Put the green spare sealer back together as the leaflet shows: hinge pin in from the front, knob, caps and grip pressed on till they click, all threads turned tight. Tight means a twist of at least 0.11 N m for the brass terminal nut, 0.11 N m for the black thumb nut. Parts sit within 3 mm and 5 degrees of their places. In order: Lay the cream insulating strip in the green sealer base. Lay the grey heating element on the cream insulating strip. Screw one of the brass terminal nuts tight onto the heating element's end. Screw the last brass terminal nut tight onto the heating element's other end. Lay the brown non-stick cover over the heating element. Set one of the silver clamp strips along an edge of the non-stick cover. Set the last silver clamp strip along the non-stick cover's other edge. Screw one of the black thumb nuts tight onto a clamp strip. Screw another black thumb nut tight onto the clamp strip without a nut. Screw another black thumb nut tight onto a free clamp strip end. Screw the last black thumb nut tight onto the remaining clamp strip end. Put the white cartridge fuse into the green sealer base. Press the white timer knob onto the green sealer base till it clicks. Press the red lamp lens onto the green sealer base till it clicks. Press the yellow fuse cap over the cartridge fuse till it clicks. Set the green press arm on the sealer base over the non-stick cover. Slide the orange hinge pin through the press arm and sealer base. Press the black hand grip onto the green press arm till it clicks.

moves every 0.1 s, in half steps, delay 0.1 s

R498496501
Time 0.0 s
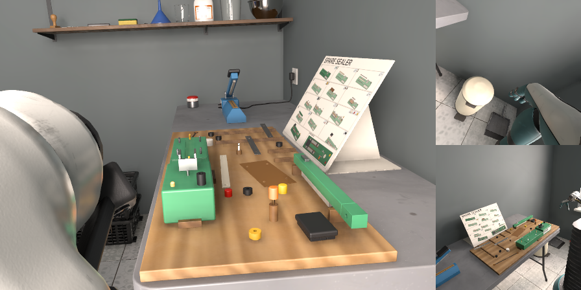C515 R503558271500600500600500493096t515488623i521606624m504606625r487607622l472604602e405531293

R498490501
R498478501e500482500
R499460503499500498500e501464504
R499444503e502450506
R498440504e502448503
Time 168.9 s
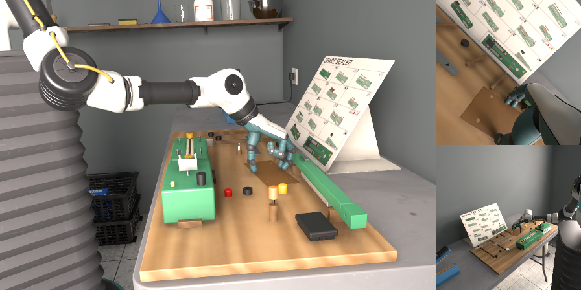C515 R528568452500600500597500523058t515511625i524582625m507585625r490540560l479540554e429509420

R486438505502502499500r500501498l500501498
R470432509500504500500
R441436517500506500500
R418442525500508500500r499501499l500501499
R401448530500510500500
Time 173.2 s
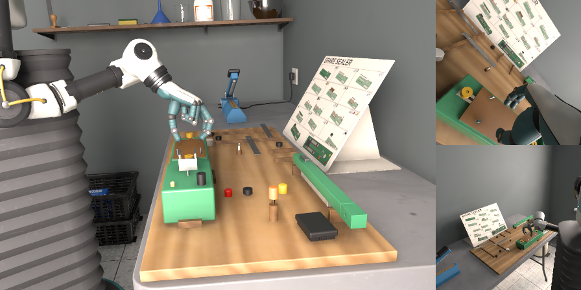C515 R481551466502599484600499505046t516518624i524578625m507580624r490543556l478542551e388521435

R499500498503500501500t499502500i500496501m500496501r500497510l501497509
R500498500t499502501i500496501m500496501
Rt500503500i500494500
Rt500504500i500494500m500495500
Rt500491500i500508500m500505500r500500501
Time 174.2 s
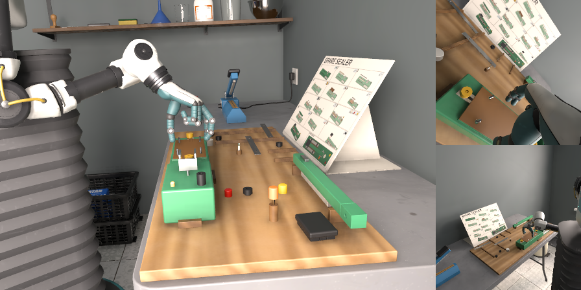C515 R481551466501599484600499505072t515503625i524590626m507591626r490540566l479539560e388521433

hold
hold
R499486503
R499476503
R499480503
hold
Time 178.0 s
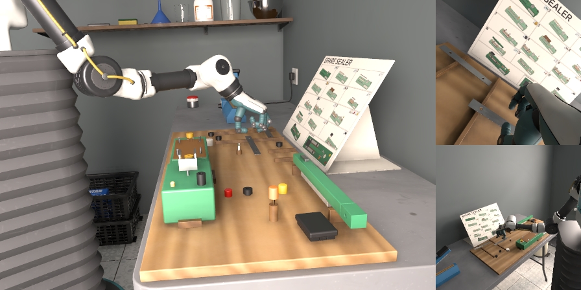C515 R524562507499600508600500508015t517525606i517567608m506544574r490541566l479539560e428512466

R496532498
R497536499
R497532499
R497522499
R497512499
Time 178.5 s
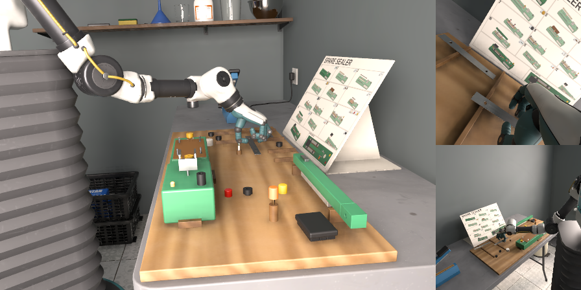C515 R524571506499600507600500508014t517526606i517568607m506544574r490540567l479539560e428511466

hold
hold
hold
Rt501505500i501495500
hold
Ri500495500
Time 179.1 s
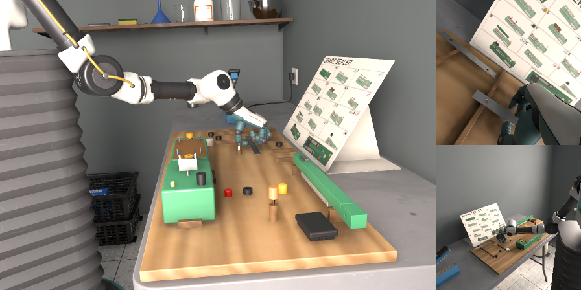C515 R524572506499600507600500508011t517528606i518566608m506544574r490540567l479539560e428511466

Ri500495500
Ri500495500
Rt500497500i501495500
Rt500499499i500499499r500500499l500500499
Rt500503498i500497498m500500498r500500498l500500498
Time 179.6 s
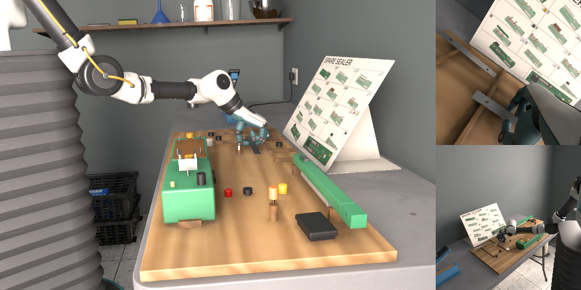C515 R524572506499600507600500508007t518529606i518560608m506544574r490540566l479539560e428511466

Rt501508497i501496497m500500497r500500497l501500497
Rt500505499m500500497r500500497
Rt500501500i501498499m500500497r500500497l501500497
Ri500498499m500500497r500500497
Rm500500497
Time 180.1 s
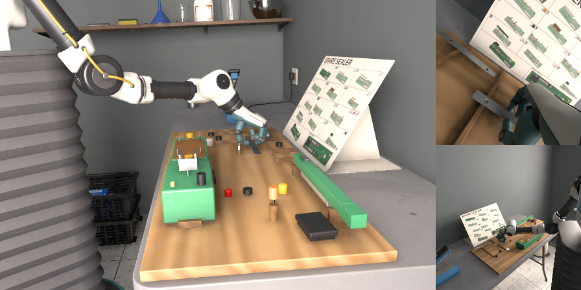C515 R524572506499600507600500508005t518532606i519560607m506544570r490540562l479539556e428511466

Rr500501498l500501499
hold
R498494501
R498478501
R496458498t500502499i501495499
R484444484
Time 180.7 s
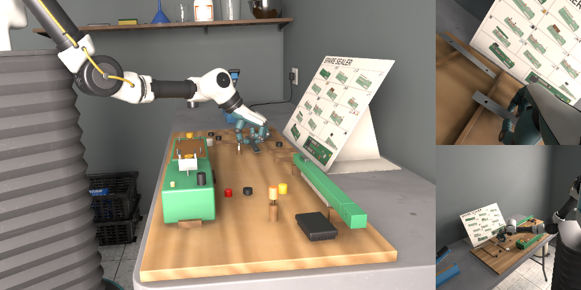C515 R524570507499600507600500508005t518532606i518560607m506544568r490541560l479540555e428511466

R466444465497502499500t500504498
R447454442i501494497m500500499r499501499l500500499
R433462425496502501500
R425470416t500505497i501493496m500501498r500501498l500501498
R422470415496500501500
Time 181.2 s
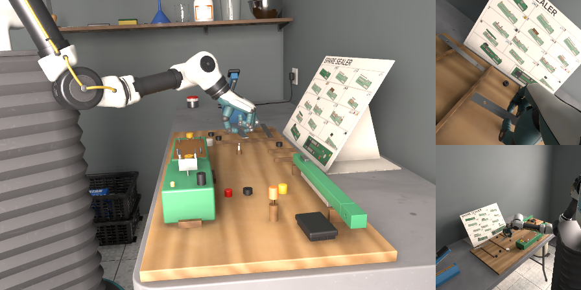C515 R513559494500600505600500507004t518532607i518560608m506544567r490542560l479540554e419517455

R424472414496500501500t500507496i501492496m500500497r500501498l500501498
R424470414494502499500
R422472415496502501500m500501497r499501498
R427474419496502501500
R440490435
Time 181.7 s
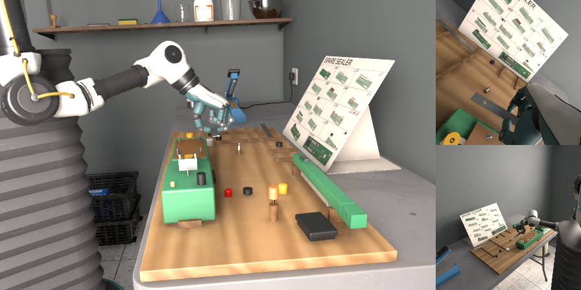C515 R495552472500600502600499506005t518532607i518560608m506545563r490543557l478542552e404520431

R459504455497500502500
R478506479
R494502495498500501500
hold
hold
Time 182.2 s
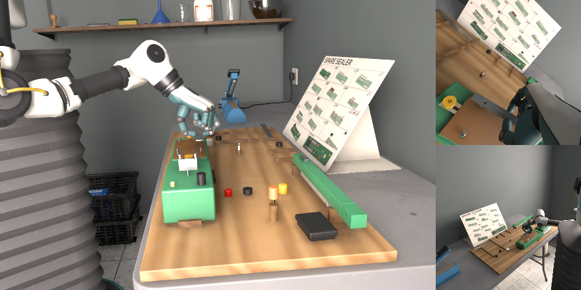C515 R487552463500600500600500506005t518532607i518560608m506545563r489543557l478542552e398516416

hold
R498496501
hold
R498500501503498498500
R498504501509498496500
R498504501512498496500
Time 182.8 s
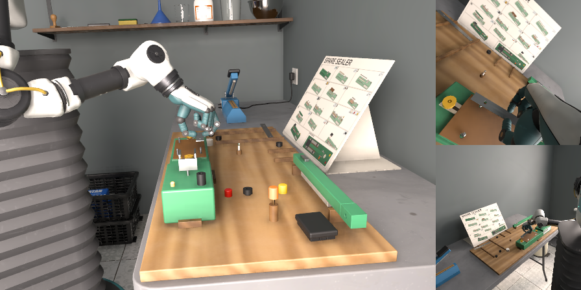C515 R488553463501600502600499506005t518532607i518560608m506545563r489543557l478542552e397516416

R498504501513498498500
R499504503510498498500
R499506503
R499508503
R499510503
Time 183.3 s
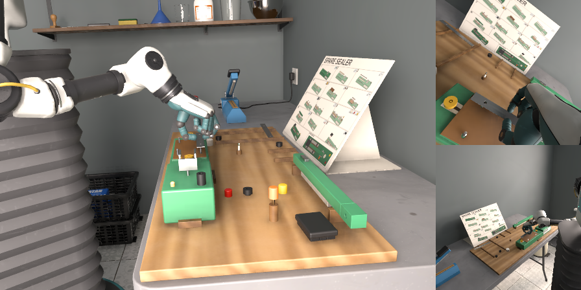C515 R488555463502599510600497507005t518532607i518560608m506545563r489543557l478542552e397514410

R499510503503500501500
R500508500
R500508500504500499500
R498508501504500499500
R499508503504500499500
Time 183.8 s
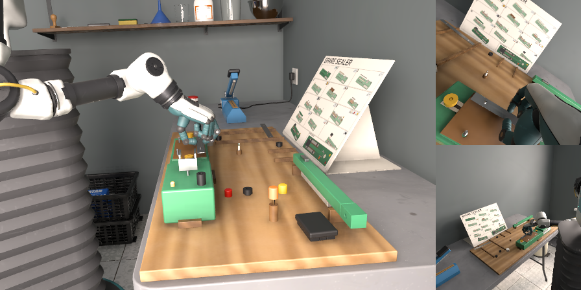C515 R488558463502599513600497507005t518532607i518560608m506545563r489543557l478542552e396513409

R501506502504500499500
R501504502
hold
R499498503
hold
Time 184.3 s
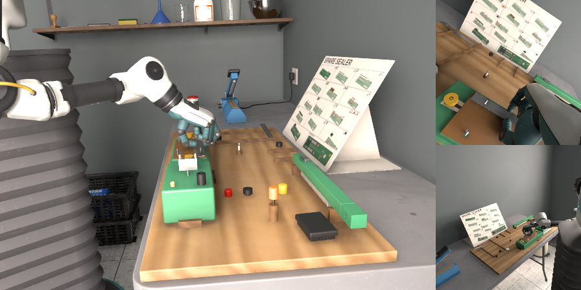C515 R488559464502599515600496507005t518532606i518560608m506545563r489543557l478542552e396513408

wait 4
R498498501498500501500t500504498i501495498l500500499
Rt500501499i500499499l500500499
Rt500498500i500501500l500500501
Rt500496500i500504500l500500501
Rt500495501i499505500
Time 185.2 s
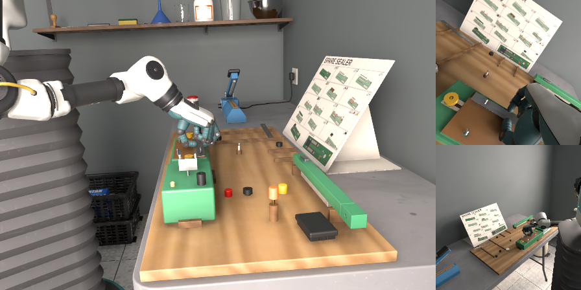C515 R487559463502599515600497507005t518532606i518560608m506545563r489543556l478542551e396513408

Rt500496501
Rt500497500
hold
hold
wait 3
R502476506
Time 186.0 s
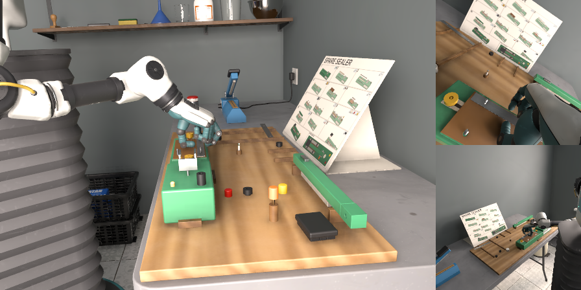C515 R487559463502599515600497507013t518527606i517565608m506545563r489543556l478542552e396513408

R510456515t499497501i500503500m500499503r500499502l501500501
R536456545t499499500m500499506r500500504l501497503
R560476575498500501500r500498506l501499503
R577496600497502502500m500500506r500499503
R584510610m500500505r500500502l501498503
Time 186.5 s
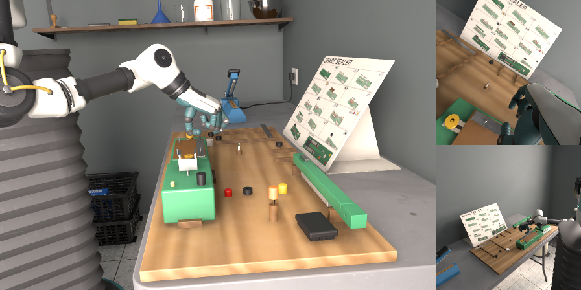C515 R494552471502599515600497507016t517525606i517568608m506544568r490542560l478540554e402517418

R586518613496502501500m500499505r500500502l501498503
R585518609
R585518609497500499500r500500502
R583518606497500499500m500500501r500500502l500500501
R576516598497502499500
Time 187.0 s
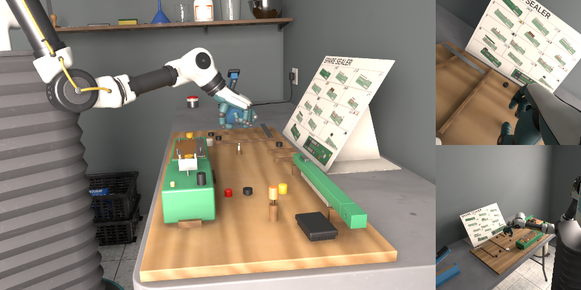C515 R515557499500599512600499506015t517526606i517568608m506543574r490541564l479538558e419517456

R566514588l500501501
R556512573499502498500r500499501
R545510559l501501501
R531506537499502498500
R514502517
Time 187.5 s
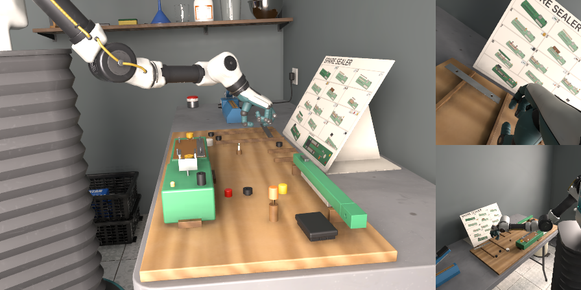C515 R531561521499600510600500506015t517526606i517568608m506543574r490541566l478539559e436503477

hold
hold
hold
hold
hold
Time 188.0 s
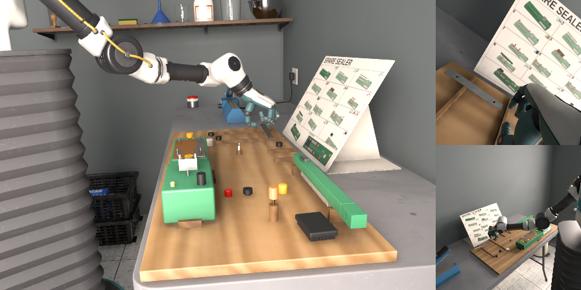C515 R533561523500600510600500505015t517526606i517568608m506543574r490540566l479539559e438500480

R495496496
hold
hold
hold
B501500500
B506504500
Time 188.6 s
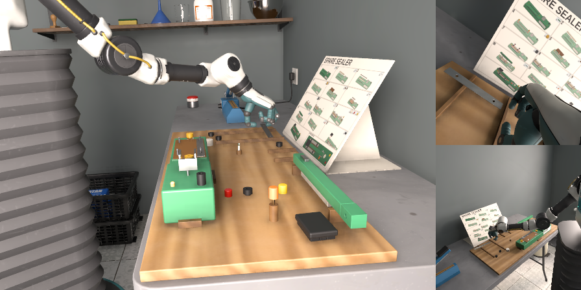C515 R533561522500600510600500505015t517526606i517568608m506543574r490540566l479539559e438500479

B516511501
B527518502
B533522502
B533522502
B529520502
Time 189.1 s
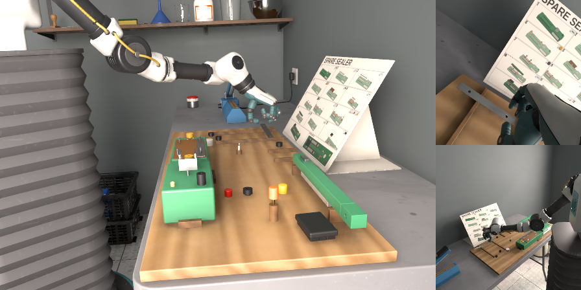C515 R537561537500600509600500505015t517526606i517568608m506543574r490540566l479539559e442500491

B520513501
R495492489 B508505500
hold
hold
hold
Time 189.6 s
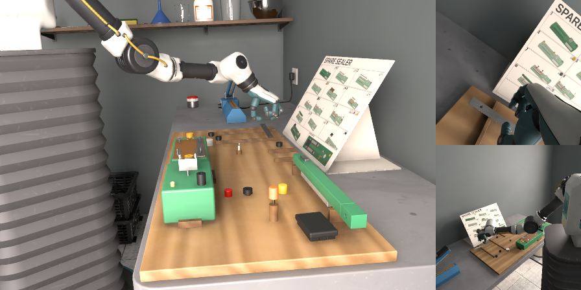C515 R540561544500600510600500506015t517526606i517568608m506543574r490540566l479539559e445501501

hold
hold
hold
hold
hold
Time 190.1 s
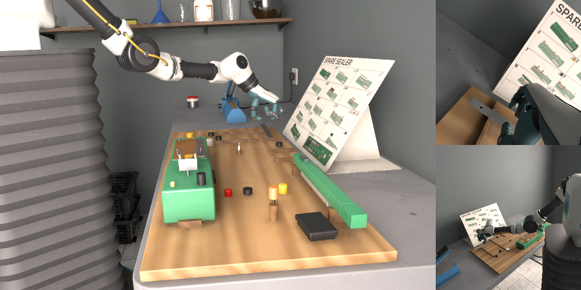C515 R540561545500600510600500506015t517526606i517568608m506543574r490540566l479539559e445500501

hold
hold
R499512503
R501528504
R499538503
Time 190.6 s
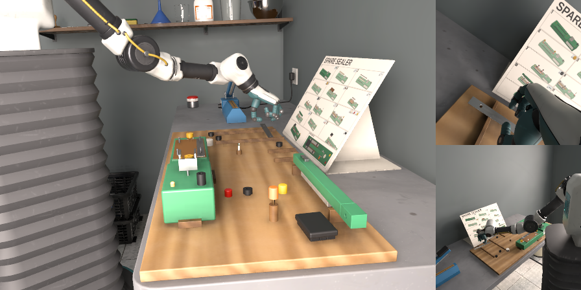C515 R540563545500600509600500506015t517526606i517568608m506543574r490540566l479539559e446500501

R501534502
R500528500
R498516501500500500500
R497506499
hold
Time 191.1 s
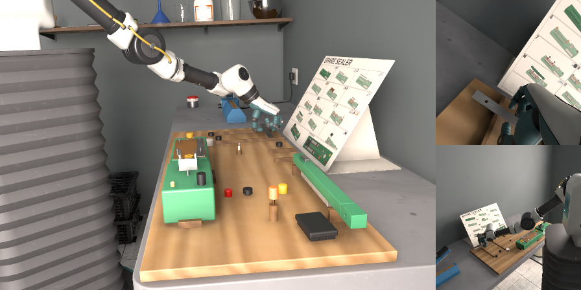C515 R541571545499600509600500506015t517526606i517568608m506543574r490540566l479539559e449495504

R497496499
Rt500505500i500494499
hold
hold
Ri501495500
Ri500495500
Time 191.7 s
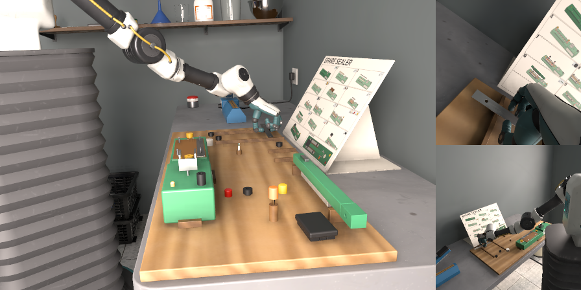C515 R541571545499600510600500506009t517530606i518563608m506543574r490540566l479539559e450495504

Rt500502500
Rt500499500i500499500
Rt501502498i501498498m500500499r500500499l500500499
Ri501497498m500500497r500500497l500500498
Rt501504498i501496498l500500497
Rt500503499m500500497r500500497
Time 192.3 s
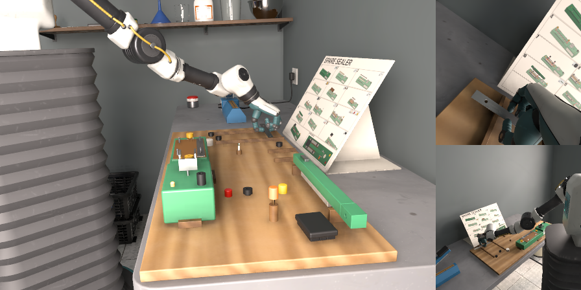C515 R541571545499600510600500506005t518531605i519560607m506544573r490540564l479539558e450495504

Rm500500497r500501497l500501498
Rt500502499
Rm500500498
R498486501
R498468501
R494450495
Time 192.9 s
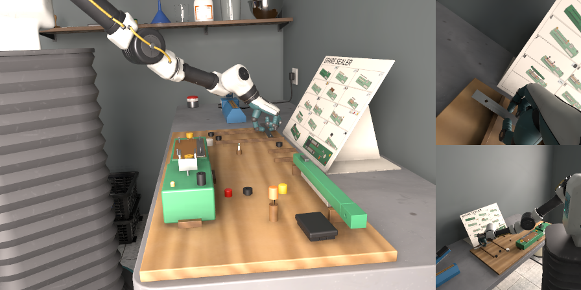C515 R541570545499600509600500506004t518533606i519560607m506544569r490541561l478540556e449495504

R483440485500498500500
R468444468497496499500
R454454451497494499500
R440470437497494499500
R430480427497494499500
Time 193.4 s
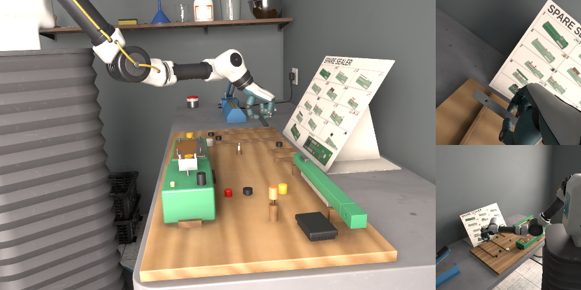C515 R534558538500600508600500508004t518533606i519560607m506544568r490541561l478540556e440507496

R425484420496494501500
R424486419496492501500
R424486419496492501500
R422486415496492501500
R423486417496494501500
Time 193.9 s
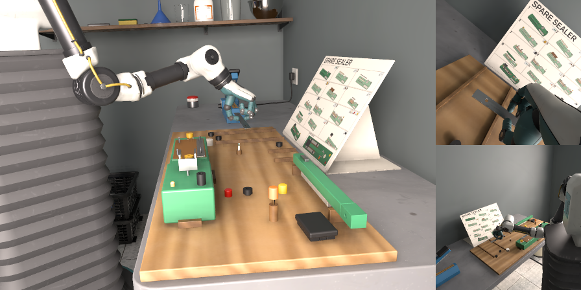C515 R516555517500600505599499514004t518533606i519560607m506544568r490541561l478540556e423518476

R424486419498494501500
R423486417496492501500
R424486419496492501500
R424488419496494501500
R425488420497494499500
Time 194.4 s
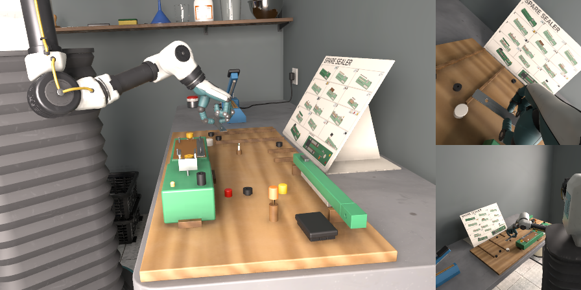C515 R497552495500600502598500520004t518533606i519560608m506544568r490541561l478540556e408520450

R428488424497494499500
R440490437498494501500
R458492456498496501500
R478494479498498501500
R492496496
